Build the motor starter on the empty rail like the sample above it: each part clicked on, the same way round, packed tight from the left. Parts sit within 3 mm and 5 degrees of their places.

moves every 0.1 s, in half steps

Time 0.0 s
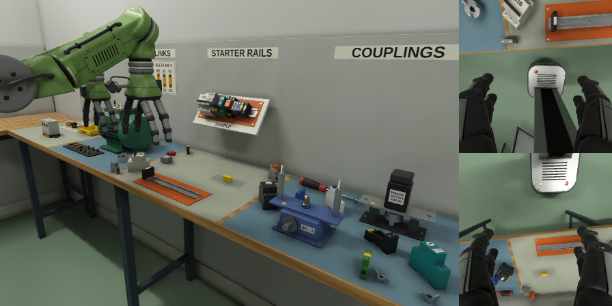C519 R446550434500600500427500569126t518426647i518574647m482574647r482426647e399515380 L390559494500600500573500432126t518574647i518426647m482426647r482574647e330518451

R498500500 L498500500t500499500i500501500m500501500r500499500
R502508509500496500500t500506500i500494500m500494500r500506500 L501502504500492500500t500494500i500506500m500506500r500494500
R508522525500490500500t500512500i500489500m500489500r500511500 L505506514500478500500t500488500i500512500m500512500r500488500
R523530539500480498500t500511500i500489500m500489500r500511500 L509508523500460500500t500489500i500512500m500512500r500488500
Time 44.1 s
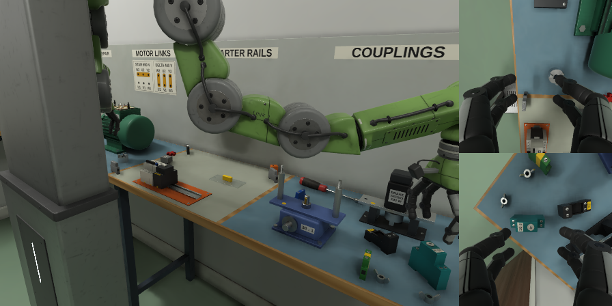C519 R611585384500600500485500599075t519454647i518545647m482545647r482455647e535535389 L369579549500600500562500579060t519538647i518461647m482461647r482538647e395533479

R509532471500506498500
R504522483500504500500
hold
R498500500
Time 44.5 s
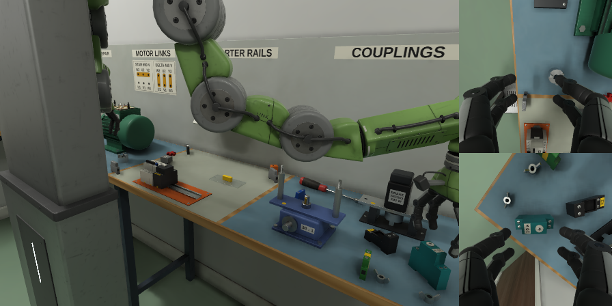C519 R612589380499600500487500599075t519454647i518545647m482545647r482455647e536537387 L369579549500600500562500579060t519538647i518461647m482461647r482538647e395533479

hold
hold
hold
R499512498t500506500i500495500m500495500r500505500
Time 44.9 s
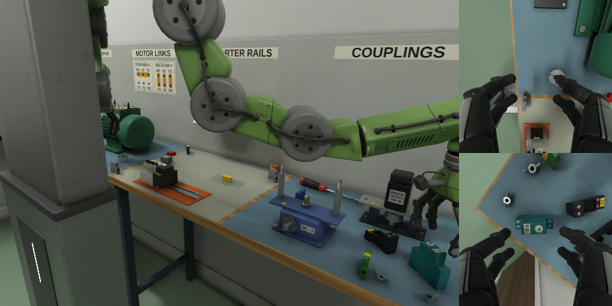C519 R612589381500600500487500599075t519454647i518545647m482545647r482455647e536537388 L369579549500600500562500579060t519538647i518461647m482461647r482538647e395533479

R499526496500500498500t500511500i500489500m500489500r500511500
R499528496t500512500i500488500m500488500r500511500
R499524498t500512500i500488500m500488500r500512500
R498518500t500512500i500488500m500488500r500512500
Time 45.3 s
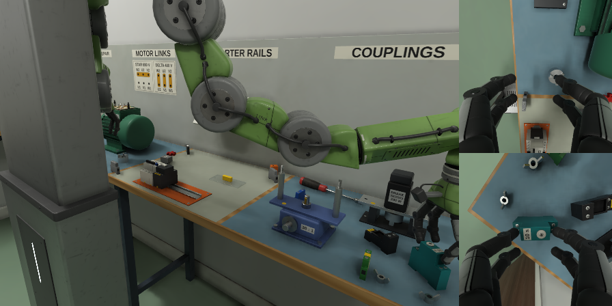C519 R612596380500600500487500599048t519469647i518532647m482532647r482468647e535539387 L369579549500600500562500579060t519538647i518461647m482461647r482538647e395533479

R498512500t500512500i500488500m500488500r500513500
R498506500t500502500i500488500m500488500r500512500
Rt500513495i500480493m500483494r500517493
Rt500527489i500461482m500468484r500532483
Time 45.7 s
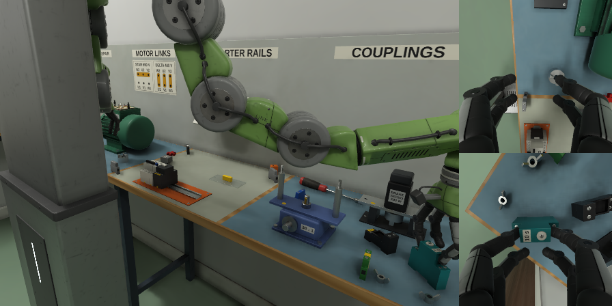C519 R612597380500600500487500599040t519472647i518528647m482515644r482486644e535540387 L369579549500600500562500579060t519538647i518461647m482461647r482538647e395533479

Rt500538481i500450470m500460473r500540472
R499498498i500451471m500472481r500528481
R499476498500498500500t500540480i500448469m500474483r500526484
R498448500500494500500t500539481m500474484
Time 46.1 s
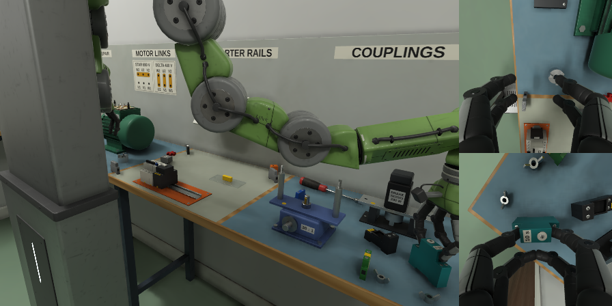C519 R612593380500600500486500599038t519474646i518528647m482506639r482496638e535539387 L369579549500600500562500579060t519538647i518461647m482461647r482538647e395533479

R494420507500488500500
R485406517500482500500
R473412534500480500500
R458434553500478500500
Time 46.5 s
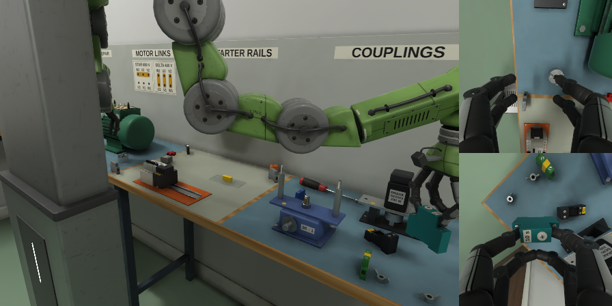C519 R608576385501600500473500596038t519474646i518528647m482506640r482496639e534533389 L369579549500600500562500579060t519538647i518461647m482461647r482538647e395533479

R444462575500474502500
R436484589500470502500
R432498592500468502500
R432504590500466502500e445502530
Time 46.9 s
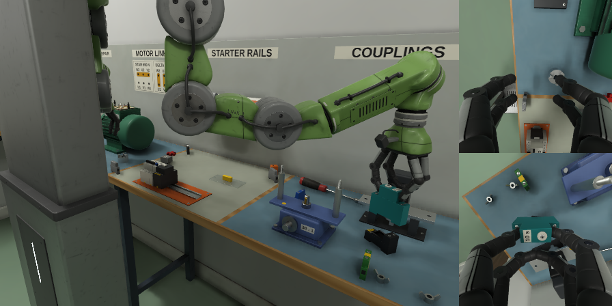C519 R595573404501600499452501588038t519474646i518528647m482506640r482496639e523534396 L369579549500600500562500579060t519538647i518461647m482461647r482538647e395533479

R432504590501464502500e446498526 Le500498500
R434504591501464502500
R435508589500464502500
R435506589500462502500
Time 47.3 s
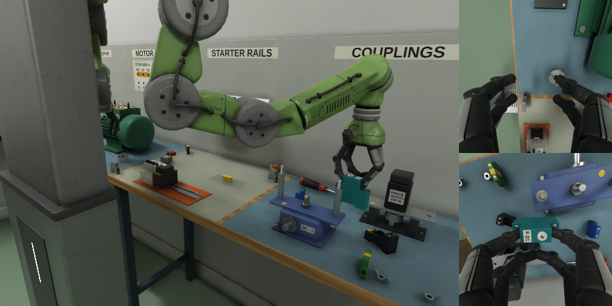C519 R581574424501600499430502571038t519474646i518528647m482506640r482496639e511534401 L369579549500600500562500579060t519538647i518461647m482461647r482538647e395533479

R435504587501460502500
R435504587501460502500
R436504585502460500500
R436504583502460500500
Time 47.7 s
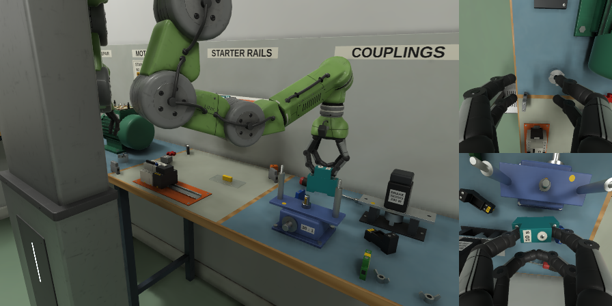C519 R567575444501600499412501547038t519474646i518528647m482506640r482496639e504535405 L369579549500600500562500579060t519538647i518461647m482461647r482538647e395533479

R431504580501460502500
R422506571501460502500
R415506561502460500500
R409506551500460500500
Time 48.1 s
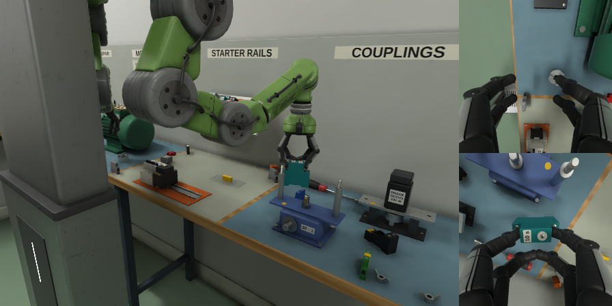C519 R549577459501600499402501518038t519474646i518528647m482506640r482496639e498536407 L369579549500600500562500579060t519538647i518461647m482461647r482538647e395533479

R403508540500460502500
R399508533501460502500
R398508530501460502500
R398508528501460502500
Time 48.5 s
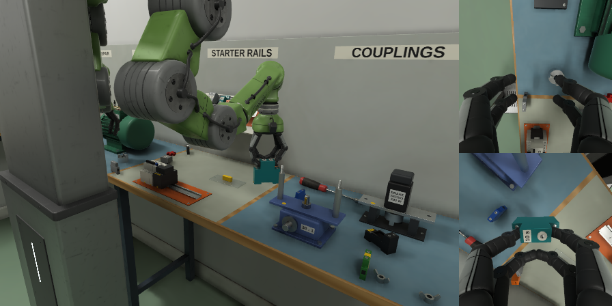C519 R527578467501600499401501488038t519474646i518528647m482506640r482496639e490538404 L368579549500600500562500579060t519538647i518461647m482461647r482538647e395533479

R399508526501462502500
R396508528500462502500
R396508528500462502500
R394508527501464502500
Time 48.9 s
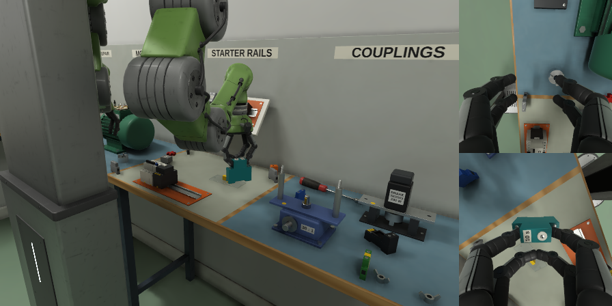C519 R504580473501600499408501460038t519474646i518528647m482506640r482496639e485539402 L368579549500600500562500579060t519538647i518461647m482461647r482538647e395533479

R394508529501466502500
R394508529500466502500
R392508529500468502500
R392508529501470502500
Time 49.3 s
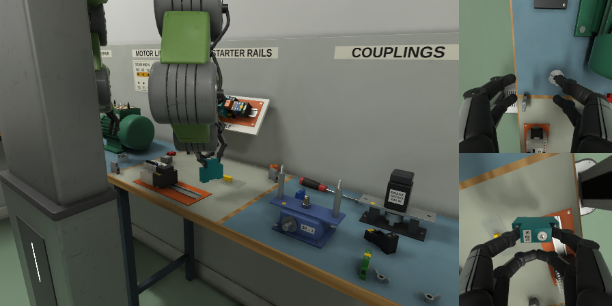C519 R480583480501600499421500438038t519474646i518528647m482506640r482496639e482541406 L368579549500600500562500579060t519538647i518461647m482461647r482538647e395533479

R391508531501472502500
R391508531501474502500
R393512531501476502500
R400514529501480502500
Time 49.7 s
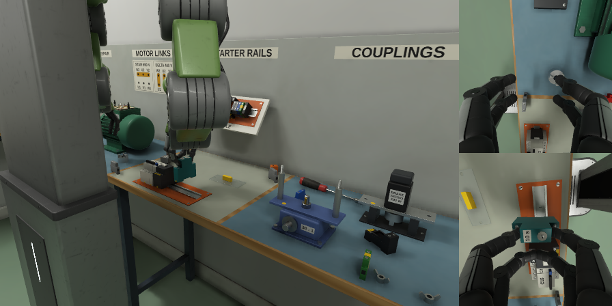C519 R457585487501600499435500424038t519474646i518528647m482506640r482496639e477542414 L368579549500600500562500579060t519538647i518461647m482461647r482538647e395533479

R424518522501488502500
R453522515
R480516507
R496504501501500502500
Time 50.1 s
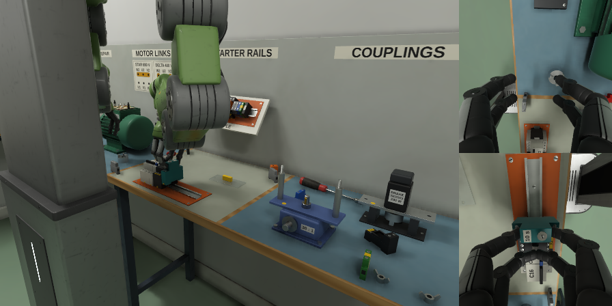C519 R448589490501600499438500422038t519474646i518528647m482506640r482496639e473543419 L368579549500600500562500579060t519538647i518461647m482461647r482538647e395533479

hold
hold
hold
hold
Rm500517507r500482507
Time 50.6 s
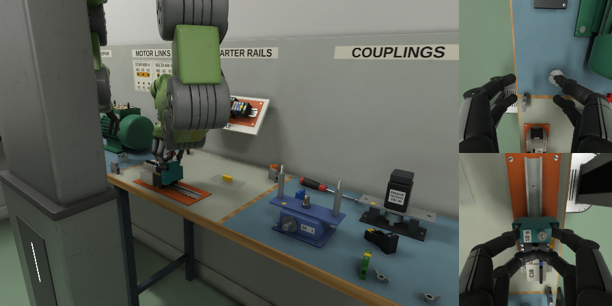C519 R448589490500600500438500421038t519474646i518528647m482506640r482496639e473544419 L368579549500600500562500579060t519538647i518461647m482461647r482538647e395533479

Rm500519507
Rm500519506r500481507
Rm500520504r500480505
Rm500521503r500480503
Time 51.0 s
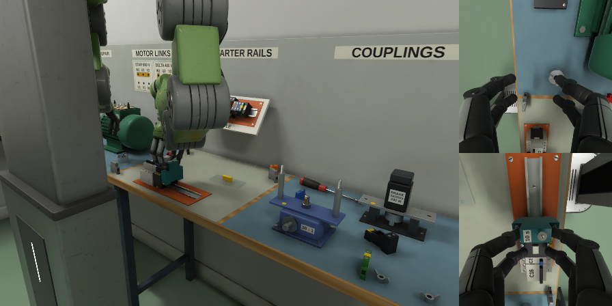C519 R448589490500600500438500422038t519474646i518528647m482525647r482476647e473544419 L368579549500600500562500579060t519538647i518461647m482461647r482538647e395533479

Rm500521502r500479502
Rm500521500r500479500
Rm500519499r500480499
Rm500515499r500484499
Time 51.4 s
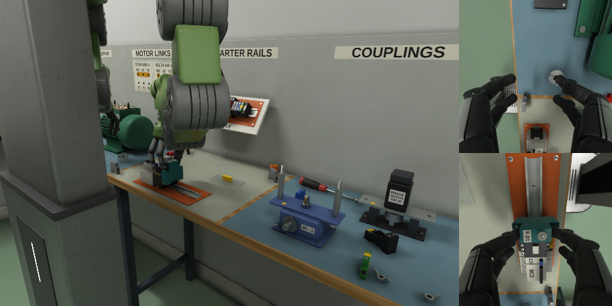C519 R448589490500600500438500422038t519474646i518528647m482551649r482451649e473544419 L368579549500600500562500579060t519538647i518461647m482461647r482538647e395533479

hold
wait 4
R501498496
hold
hold
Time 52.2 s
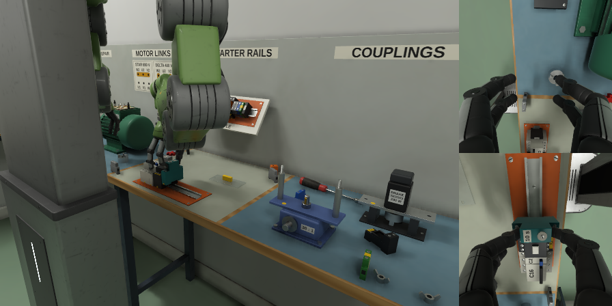C519 R448589490500600500438500422038t519474646i518528647m482559648r482442648e473544419 L368579549500600500562500579060t519538647i518461647m482461647r482538647e395533479

hold
R498506500e496512507
R498514501e496516509
R497516503e497508505
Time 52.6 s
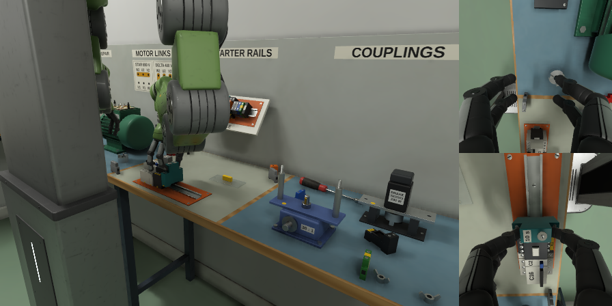C519 R447591491500600500438500422038t519474646i518528647m482559648r482442648e473546420 L368579549500600500562500579060t519538647i518461647m482461647r482538647e395534479

R497512503
R498512500
R499508498
R501508496
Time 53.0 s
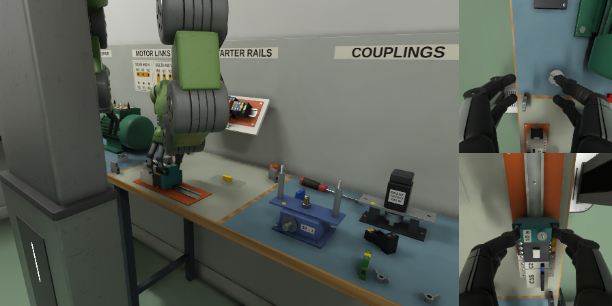C519 R447594491500600500438500422038t519474646i518528647m482559648r482442648e473546420 L368579549500600500562500579060t519538647i518461647m482461647r482538647e395533479

R501508496
R501512496
R500518498
R501522496
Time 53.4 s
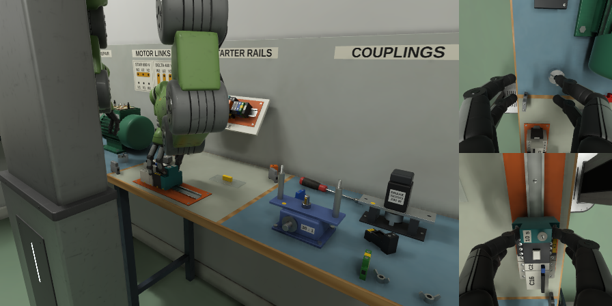C519 R447595492500600500438500422038t519474646i518528646m482559648r482442648e473547420 L368579549500600500562500579060t519538647i518461647m482461647r482538647e395533479

R501526494
R503530495
R503532495
hold
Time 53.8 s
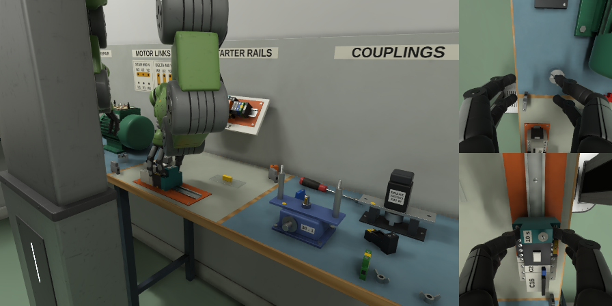C519 R447596492500600501438501422038t519475645i518529646m482559648r482442648e472547421 L368579549500600500562500579060t519538647i518461647m482461647r482538647e395533479

hold
R501520494
R501510494
R501500494
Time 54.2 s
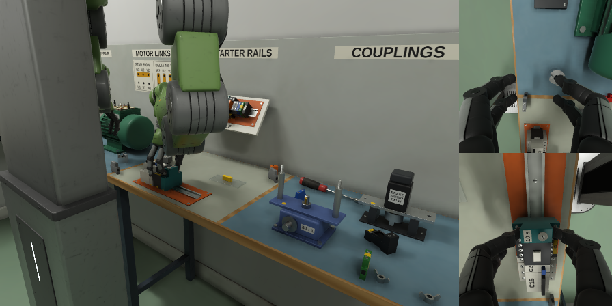C519 R447596492501600500438500421038t519475645i518528646m482559648r482442648e472547421 L368579549500600500562500579060t519538647i518461647m482461647r482538647e395534479

R501492494
R501492494
hold
hold
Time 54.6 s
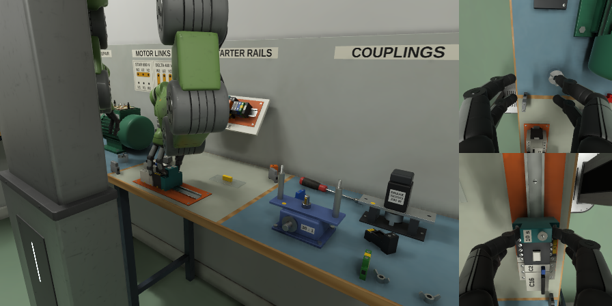C519 R447595491500600500438500421038t519474646i518528646m482559648r482442648e473547420 L368579549500600500562500579060t519538647i518461647m482461647r482538647e395533479

hold
R501496496t500530488i500457480m500505500r500495500
Rt500511497i500484496m500502500r500498500
R499498498t500499500i500500501m500499500r500501500
R499500498t500499500i500501500m500499500r500501500
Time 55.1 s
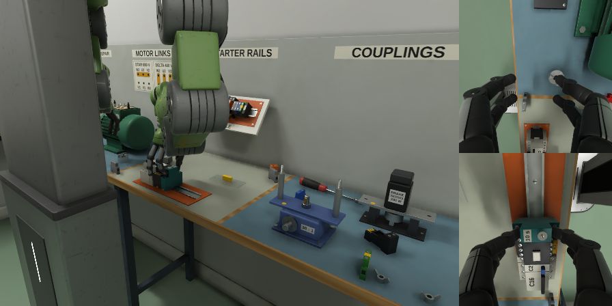C519 R447595491500600500438500422040t519473646i518529647m482562648r482440648e473547420 L368579549500600500562500579060t519538647i518461647m482461647r482538647e395533479

Rt500499500i500501500m500501500r500499500
Rt500499499i500502499m500503500r500497500
Rt500493500i500507500m500506500r500494500
Rt500479500i500519500m500509500r500489500
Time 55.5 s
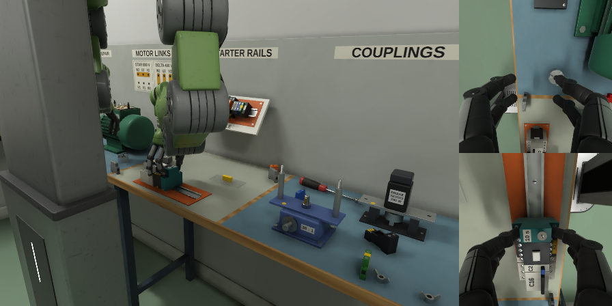C519 R447595491500600500438500422047t519470646i518532647m482564648r482437648e473547420 L368579549500600500562500579060t519538647i518461647m482461647r482538647e395533479

Rt500471500i500526500m500509499r500490499
Rt500476500i500523500
Rt500488500r500497499
R503496497
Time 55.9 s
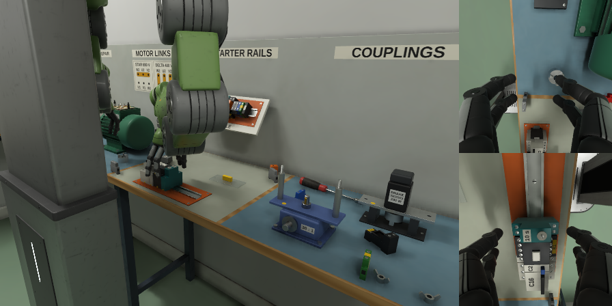C519 R447595491500600500438500422102t519441647i518558647m482573647r482427647e473547420 L368579549500600500562500579060t519538647i518461647m482461647r482538647e395533479

R506478493m500501499
R508460492
R510460492500502500500
R513472491500504500500
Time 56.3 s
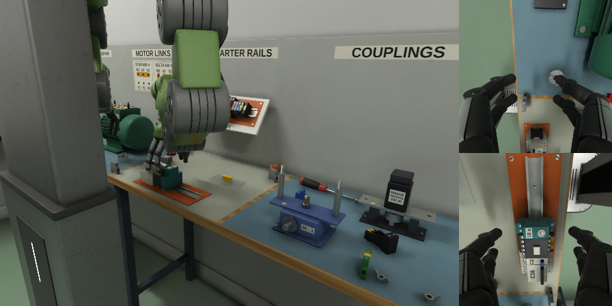C519 R448589490500600500438500422104t519440647i518560647m482573647r482426647e473545419 L368579549500600500562500579060t519538647i518461647m482461647r482538647e395533479

R531482485500508500500r500501500
R554486481500512500500m500499500r500502500
R581490473498518500500m500498500r500504499
R601492467498526500500m500497500r500504499
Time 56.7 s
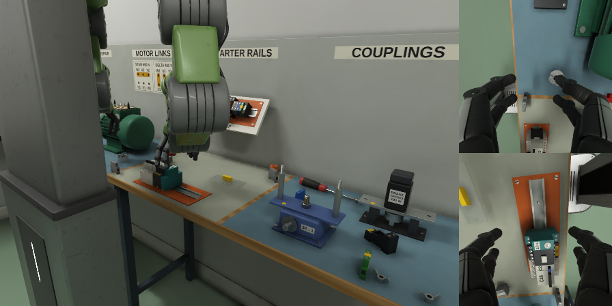C519 R460586487499600500431499428104t519440647i518560647m482572647r482429647e477544414 L368579549500600500562500579060t519538647i518461647m482461647r482538647e395533479

R608494465500532500500m500496500r500504499
R610496466500534498500m500496500r500504500
R608496465499536498500m500496500r500504500
R607496467499538498500m500496500r500504500
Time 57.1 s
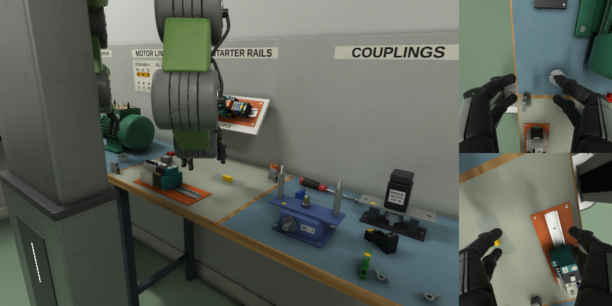C519 R483585479499600500415499448104t519440647i518560647m482567647r482434647e483545405 L369579549500600500562500579060t519538647i518461647m482461647r482538647e395533479

R607498467499540498500m500496500r500504500
R608496465499542498500m500495500r500504500
R606496465499542498500m500495500r500503500
R605496466499544498500
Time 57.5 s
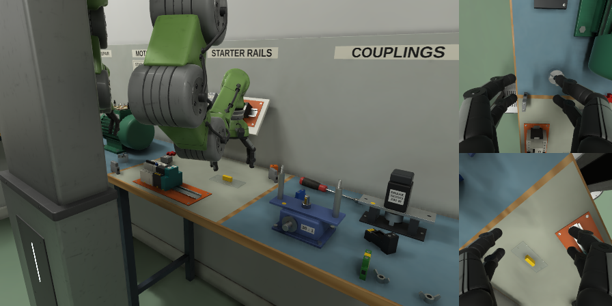C519 R506584472499600500403499476104t519440647i518560647m482561647r482439647e485544402 L368579549500600500562500579060t519538647i518461647m482461647r482538647e395533479

R603496466500544498500
R602496464500544498500
R601498459499546498500
R600498453499546498500
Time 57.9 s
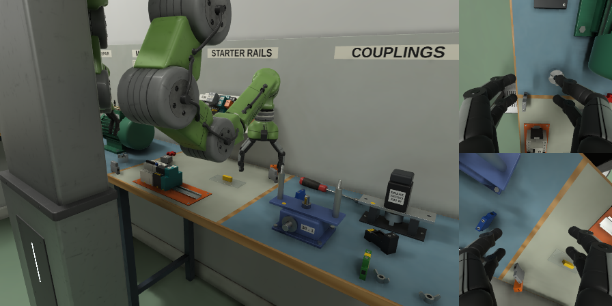C519 R528583465499600500400499509104t519440647i518560647m482560647r482440647e489544403 L368579549500600500562500579060t519538647i518461647m482461647r482538647e395533479

R596500446499546498500
R591500440499546498500
R586502435499544498500
R585502433500544498500
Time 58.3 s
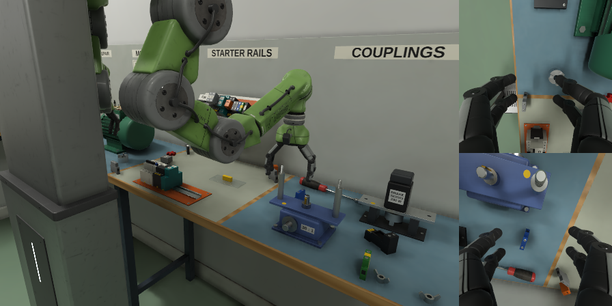C519 R548583452499600500409499542104t519440647i518560647m482560647r482440647e494545403 L368579549500600500562500579060t519538647i518461647m482461647r482538647e395533479

R585502431500544498500
R584502428498542500500
R584502428498542500500
R586502429499540498500
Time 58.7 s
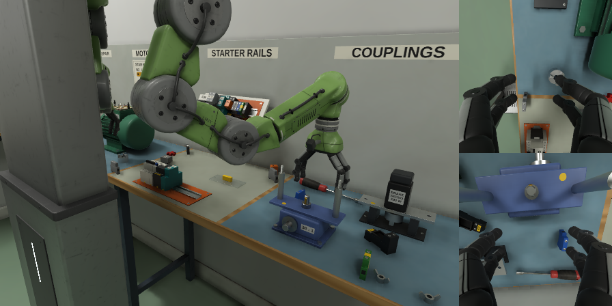C519 R567584437499600500428499569104t519440647i518560647m482560647r482440647e503545403 L369579549500600500562500579060t519538647i518461647m482461647r482538647e395533479

R586502427499538498500
R589500425499536498500
R589502425499534498500
R586508427500532498500
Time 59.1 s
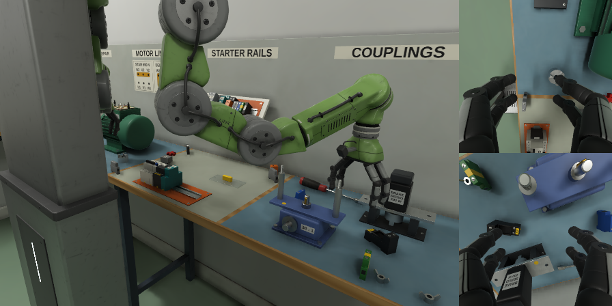C519 R586585421499600500449500586104t519440647i518560647m482560647r482440647e515544402 L369579549500600500562500579060t519538647i518461647m482461647r482538647e395533479

R579524433500528498500
R565540444499522498500
R542550465499514498500
R518548484499508498500
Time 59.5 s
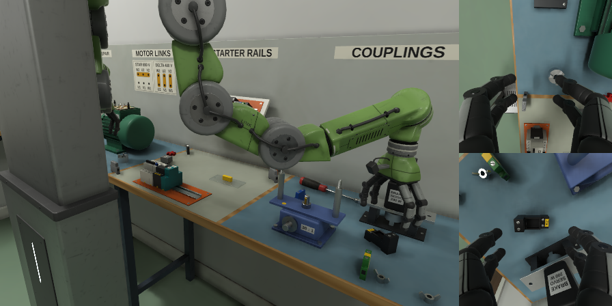C519 R600593410499600500465499594104t519440647i518560647m482560647r482440647e526546399 L369579549500600500562500579060t519538647i518461647m482461647r482538647e395533479

R503530497
R498510500
R498500500500500498500
hold
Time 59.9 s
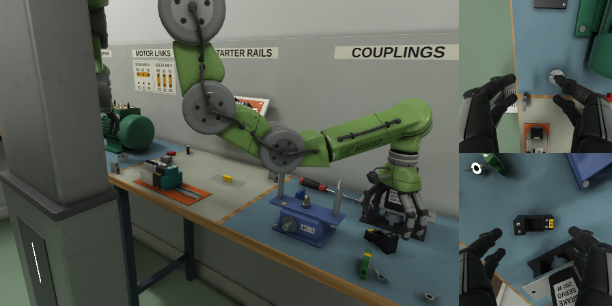C519 R601597409500600500466500594104t519440647i518560647m482560647r482440647e526547399 L369579549500600500562500579060t519538647i518461647m482461647r482538647e395533479

R498502500t500501500i500499500m500498500r500503500
R498518500t500507500i500493500m500492500r500508500
R497536497t500510500i500489500m500489500r500512500
R497542497t500510500i500489500m500489500r500512500
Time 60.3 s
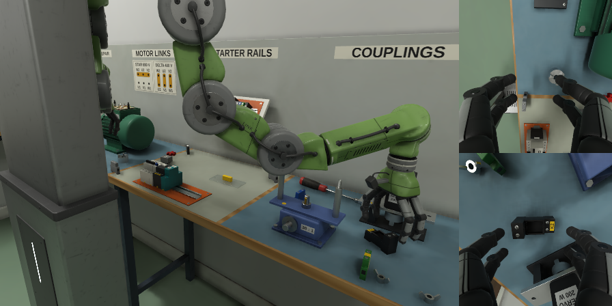C519 R600601409500600500466500594092t519446647i518554647m482553647r482447647e525549399 L369579549500600500562500579060t519538647i518461647m482461647r482538647e395533479

R498536500t500507500i500489500m500489500r500512500
R498528500t500505500i500489500m500489500r500512500
R498522500t500504500i500489500m500488500r500512500
R499512498t500506500i500489500m500488500r500512500
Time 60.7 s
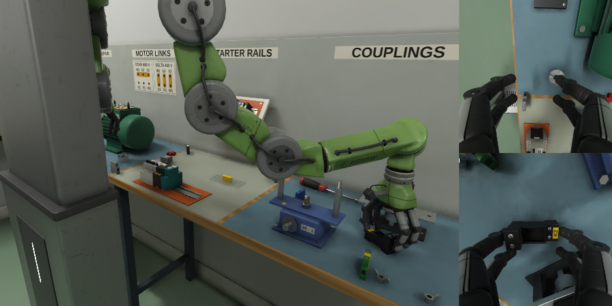C519 R600608409500600500466500594072t519454647i518542647m482540647r482461647e524551398 L369579549500600500562500579060t519538647i518461647m482461647r482538647e395533479

Rt500496500i500501500m500488500r500512500
Rt500507500i500486498m500488498r500512498
Rt500529495i500457486m500464486r500536486
Rt500549484i500438467m500447467r500552467
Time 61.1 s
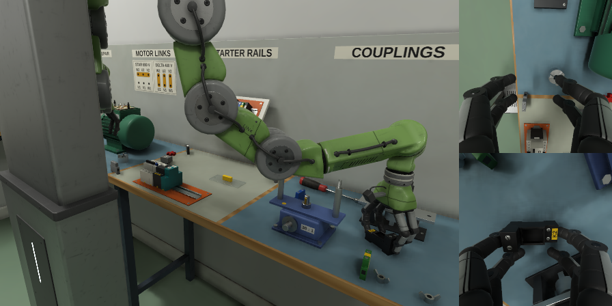C519 R600608409500600500466500594068t519454647i518538647m482521644r482480644e524551398 L369579549500600500562500579060t519538647i518461647m482461647r482538647e395533479

Rt500553479i500435460m500452465r500548465
R498498500t500558474i500431454m500466474r500534474
Rm500467476r500533477
R498498500
Rm500466474r500533475
hold
Rm500465473r500533473
